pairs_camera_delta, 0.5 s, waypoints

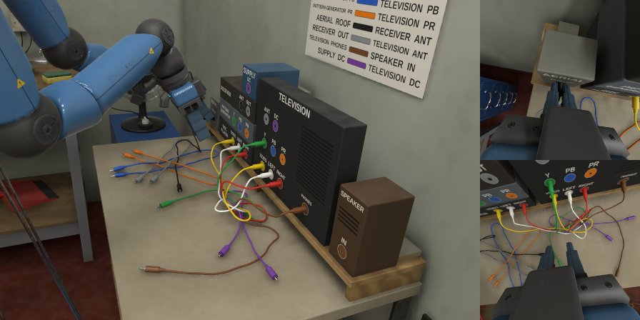R -89 -65 896, 35 77 54, 37 42 -83, 27. L -105 -147 1308, 51 65 56, 38 41 -83, 12. Base. Camera 1308, 5 -90 -43

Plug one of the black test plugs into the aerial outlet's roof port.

R: position x=+0 y=+0 z=+0 | L: position x=+1 y=+0 z=+0 grip=+15 | base forward=+0 left=+0 turn_left=+0.0
